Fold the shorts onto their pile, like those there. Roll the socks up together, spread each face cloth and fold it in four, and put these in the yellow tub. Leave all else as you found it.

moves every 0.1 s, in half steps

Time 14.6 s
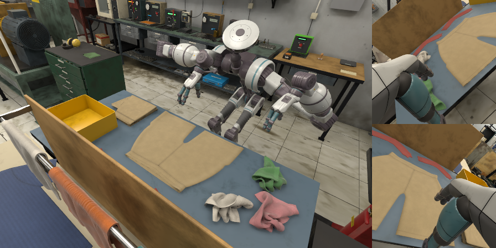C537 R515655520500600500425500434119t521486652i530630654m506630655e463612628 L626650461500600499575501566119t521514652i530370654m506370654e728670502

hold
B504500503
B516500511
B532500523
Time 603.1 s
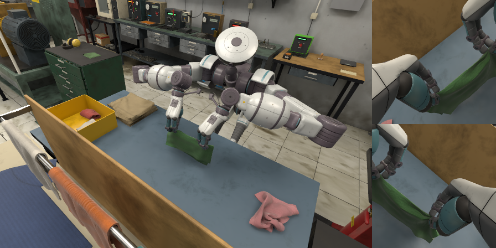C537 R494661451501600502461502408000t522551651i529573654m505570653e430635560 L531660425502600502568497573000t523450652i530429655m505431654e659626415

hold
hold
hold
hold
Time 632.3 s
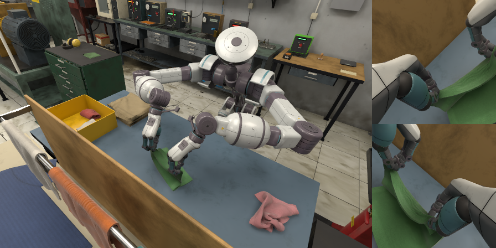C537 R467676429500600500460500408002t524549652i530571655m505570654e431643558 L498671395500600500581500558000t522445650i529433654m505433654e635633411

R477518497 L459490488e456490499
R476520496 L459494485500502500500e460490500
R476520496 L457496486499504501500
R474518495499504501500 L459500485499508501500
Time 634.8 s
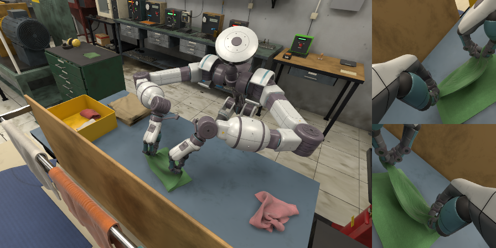C537 R467689435500600500457499410002t524549652i531571655m505570654e430649564 L501679402499600499589501546000t522445650i529433654m505434654e638637411

R523518517 L534542522
R523522517 L531548522
R521520515 L528548520
R521518513e500502503 L523546517
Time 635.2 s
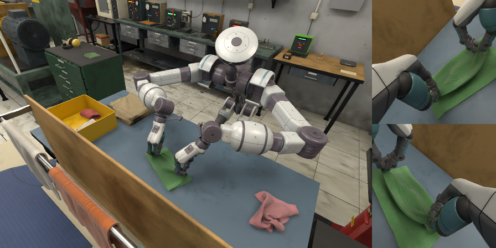C537 R472693438500600500457500410002t524549652i531571655m505570654e430652565 L507689406500600500589501546000t522445650i529433654m505434654e645641412

R517516511 L518538513
R513514510 L511528508503500500500
R509512506 L507522507
hold
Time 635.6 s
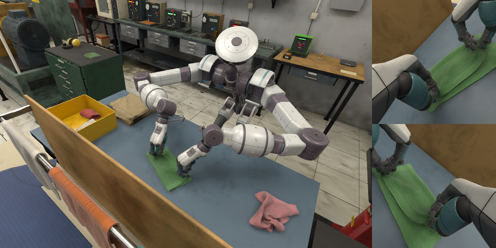C537 R474696439500600500457500410002t524549652i531571655m505570654e430652566 L509694408499600501589500546000t522445650i529433654m505434654e648643413

R501502501
hold
L500502500
hold
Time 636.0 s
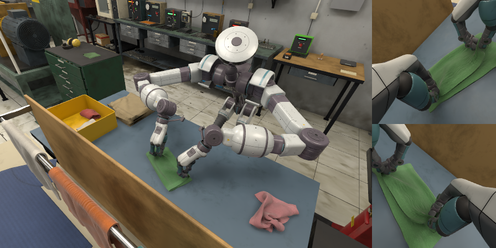C537 R475696440500600500457500410002t524549652i531571655m505570654e430652566 L509694408500600501589500546000t522445650i529433654m505434654e648644413

hold
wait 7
R504500501 L504500501
R507500504 L506502503
R511502508 L509504506
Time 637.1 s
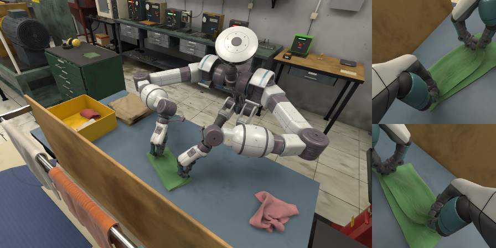C537 R475696440500600500457500410002t524549652i531571655m505570654e430652566 L510694408500600501589500546000t522445650i529433654m505434654e649644413

R513504510 L509508506
R511508508 L509510506
R507510504 L506512506
R504514501 L503512503
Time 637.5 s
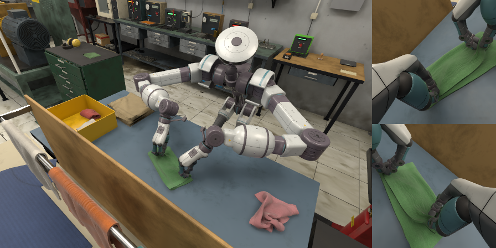C537 R477697442500600500457500410002t524549652i531571655m505570654e430653567 L511696409500600501589500546000t522445650i529433654m505434654e650645413

R503514500 L501512501
R501514501 L500508500e500498500
R500510500 L500506500e499492499
L500504500e500496500
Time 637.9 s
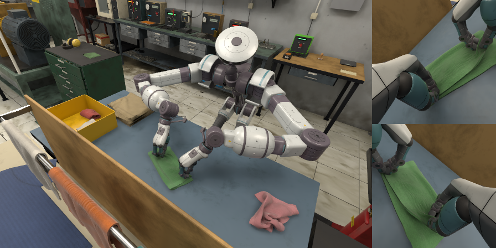C537 R478699442500600500457500410002t524549652i531571655m505570654e430655567 L512697409500600501589500546000t522445650i529433654m505434654e650644413

hold
hold
hold
hold
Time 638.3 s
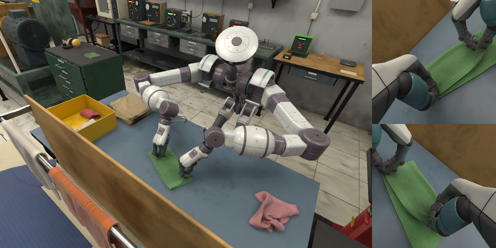C537 R478699442500600500457500410002t524549652i531571655m505570654e430654567 L512698410499600501589500546000t522445650i529433654m505434654e651645413

R503506503504500499500t501523491i499483493m501492496 L503502500506500486500t502482493i500515494m501506497
R504506507508500497500t499512496i499490496m501496498 L506500500511500477500t501493498i500508497m501502499
R504506507t498497500i499502499m500503500 L504500501511500480500t500508502i500497500m501495500
R503506506t498495501i499501500m500502500 L504502501t499509502m500497500
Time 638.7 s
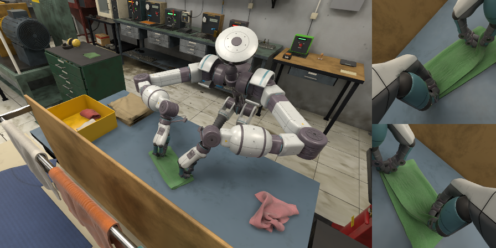C537 R478699443501600503457503410005t523547652i530572654m506572654e430654566 L513697410510599506588488546000t522448652i530432654m506431653e646642412

R504506507t497491501i500505500m500505500 L506502503t499513502i500494500m500493501
R503506508i500503500m500503500 L507500501t500507501i501495501
R501506507t498490501i500507500m500507501 L506502503t500506500i501492501m500492501
R501506504500500500500i500504500m500505501 L504502501t500506500i500489501m500489501
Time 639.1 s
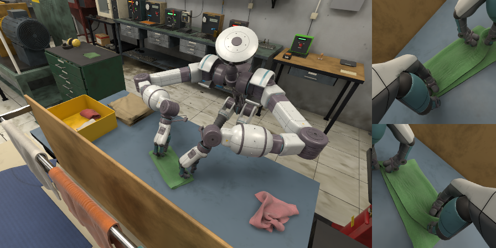C537 R479699444501600503457503410018t521538653i530577654m506577654e430654567 L514697411511599506588488546014t521459653i530425654m506425654e647642412

R503506506t499491500i500507500m500508501 Lt500507500i500488500m500488500
R501506507t500494500i500506501 Li500490501m500490501
R500506506t500492500i500508501m500509501
R501506504t501493500i500507501m500508501
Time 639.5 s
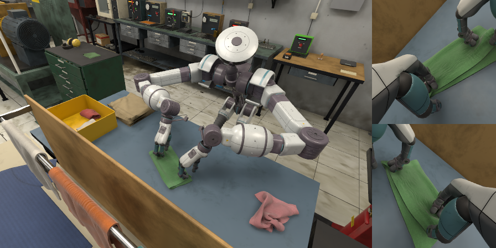C537 R480699445501600502457503410032t520531653i530583654m506583654e430654568 L515697411511599506588488546029t521464653i530416655m506415654e647642412

R501508504t501491500i500510500m500511501 Lm500499501
R501508504500500500500m500508501 Li500498500m500500501
R500508506t500492500i500509500m500510501 Li500499500m500501501
R500508506t500492500i500509500m500510501 Li499500501m500501501
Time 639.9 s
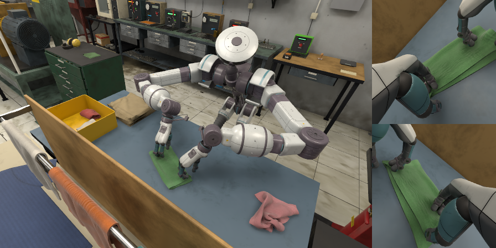C537 R480699446501600502457502410048t522524653i530592654m506592654e430655568 L515697411510599506588488546028t521465653i530416654m506416655e647642412

R500508506t500490500i500510500m500511501 Lm500502501
Rm500509501 L500504500500500500500i500501500m500502500
R499508501t500499500i500504500m500505500 Lm500502500
R500508500t500512499i500494500m500496500 Li500501500
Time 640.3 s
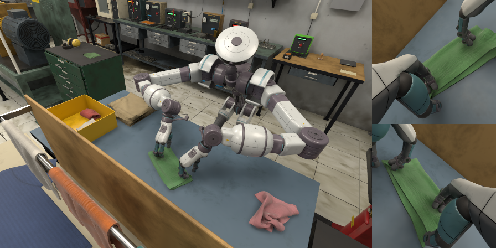C537 R480699447501600501457502410061t522517653i530599654m506599654e430655569 L515697411510599506588488546026t521465653i530418655m506418655e647642412

Rt501523497i500486499m500491499e499494499 Lm500501500
Rt502530494i500480497m500488498
Ri500485498m500491499 Lm500501500
Rt500508499i500493499m500495500 Li500501500
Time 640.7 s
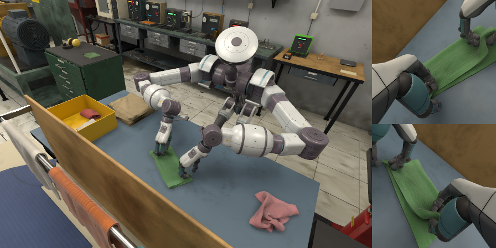C537 R480700447501600502457502410015t523548648i530580652m506586652e430654569 L514697411510599506588488546025t521465653i530419655m506419655e647643412

Rt499497502i500499501m500497501
Rt499492503i500502501
Rt499492503i500502501m500499501
Ri500502501
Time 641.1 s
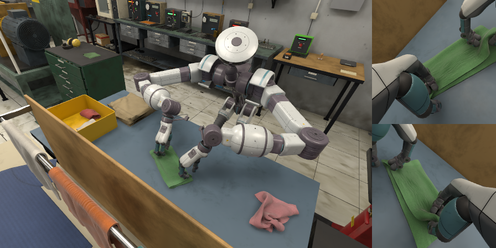C537 R480699447501600502457502410022t522540651i530581653m506584653e430654569 L515697411510599506588488546025t521465653i530420655m506420655e647642412

Rt500496501i500503501m500500501 Lm500500499
Rt500497501
R497502497504502499500t500497501i500503501m500501501 Li501499500
R496496496510502496500t500496501
R497494494511500494500t500493501i500505501m500504501 Lm500499501
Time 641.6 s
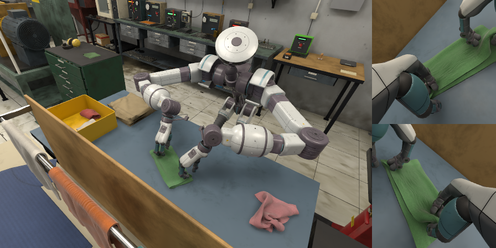C537 R480699447502600504457505410028t522535653i530583654m506584654e430653568 L515697411510599506588488546024t521465653i530420654m506420654e647643412

R497494494510500496500t500493501 Li500499500
Ri500504501m500504501
Rt500498500i500503501
hold
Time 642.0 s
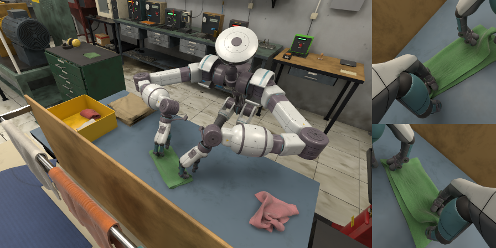C537 R480698446504600508457509410039t521529653i530588655m506588655e430652566 L515697411510599506588488546025t521465653i530420654m506420654e647642412

Rt500502500i500498500m500498500
Rt500505499m500499499
Rt500509498i500494498m500498499 Li499499501
R500500497t500502500i500497500m500497500 Li499498501
Rt500501500i500498500m500499500
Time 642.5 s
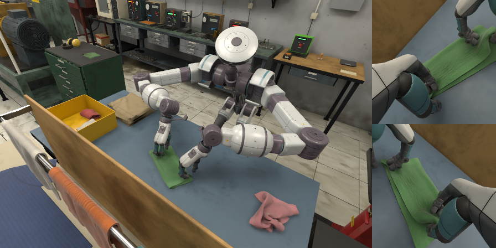C537 R480698446504600508457509410029t521534652i530583654m506585654e430652566 L515697411510599506588488546025t521465653i529420655m506420654e647642412

Rt501511497i500492498m500496499
R499502499501500499500t502523493i500484495m500493497 Lm500499501
Rt502524492i500484495m500492497
Ri499489497m500494499 Lm500498501
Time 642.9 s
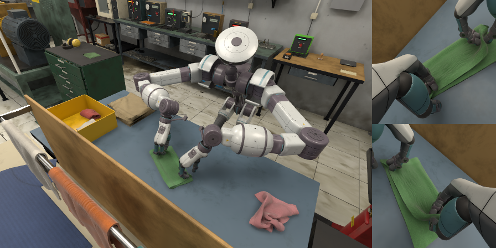C537 R480698446504599509457510410005t523550648i530572651m506578651e430652565 L515697411510599506588488546025t521465653i529420655m506420655e647642412

R500500497t501512496m500496500 Li501498500
Rt501513496i500490497m500496500
Rt502515495i500488496m500495499
Rt502515495i500487496m500494499
Rt501516495i499486496
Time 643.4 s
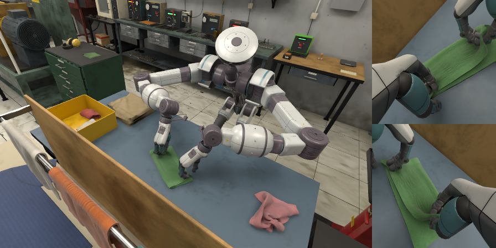C537 R480698446504599509457510410003t523551649i530573652m506575652e430652565 L515697411510599506588488546025t521465653i530419654m506420655e647642412

Rt502516494i500485495m500494498
R499502499t502518493i500484495m501494498
Ri500483494m501493498
Li500499501
Rt501519493 Lm499498500
Rt501520492i499483494m500493497
hold
Li499498500
R500500500i499482493m500493497
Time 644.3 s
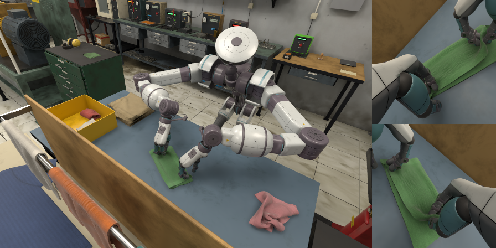C537 R480698446504599509457510410002t523550651i530572654m506573653e430652565 L515697411510599506588488546025t521465653i530420655m505419654e647642412

R500496500t501521491 Lm501499500
R499490499
R499482499m501493497 Li500499500m501499501
R497478497
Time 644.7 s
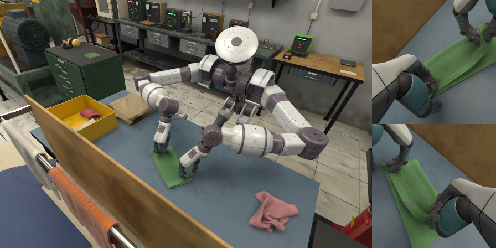C537 R480696446504600509457510410002t523550651i530572654m506573653e430651565 L515697411510599506588488546025t521465653i529419654m506419654e647642412

R494474497 Li501499500m500500501
R494476497
R494478497
R496482496
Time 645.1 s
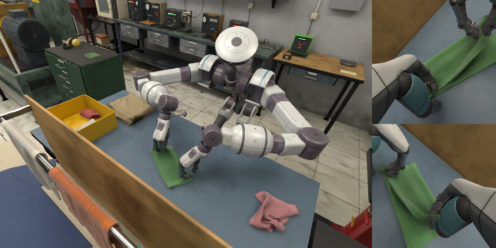C537 R479691445504599509457510410002t523550651i530572654m506573653e430649565 L515697411510599506588488546025t521465653i530419654m506419655e647642412

R494486494
R496490496
Li500499501m499500500
hold
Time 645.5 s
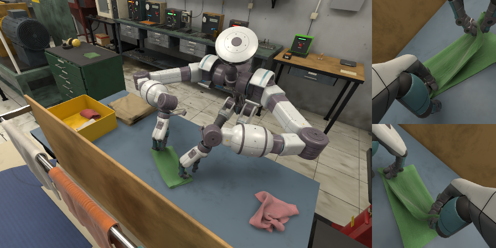C537 R478689444504599509457510410002t523550651i530572654m506573653e430649564 L515697411510599506588488546025t521465653i530420655m505419655e647642412

hold
hold
R504502499504504499500e500494494
R508504497506508497500e504492482
R514508494507514496500e508494472
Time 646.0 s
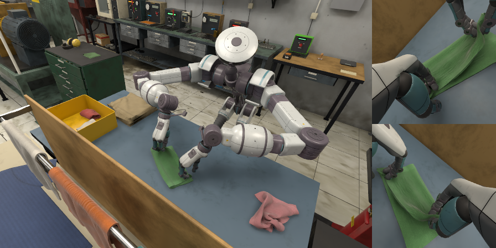C537 R479689444506599511454513412002t523550651i530571654m506573653e430648562 L514697411510599506588488546025t521465653i530420655m505419655e647643412

R514512494510516496500 Lm501500500
R514514497507512496500
R511518503506508497500 Li500498500
R510520507
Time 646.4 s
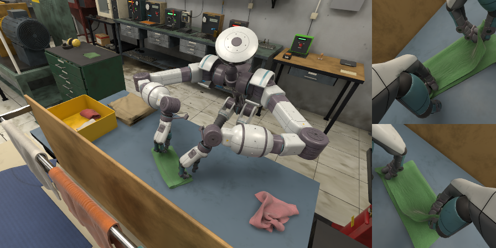C537 R482692444510598515447518417002t523550651i530571654m506573653e432648558 L515697411510599506588488546025t521465653i530420655m506420654e647642412

R509520508
R504522507
R501522504 Lm500499500
R499522501 Li499499500
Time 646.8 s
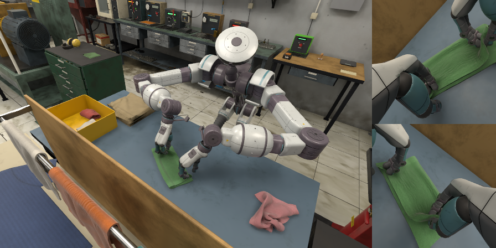C537 R483697445510598515447518417002t523550651i530571654m506573653e432651559 L515697411510599506588488546025t521465653i530419655m506419654e647643412

R500518500
R499514499
R499510499
Lm499500501
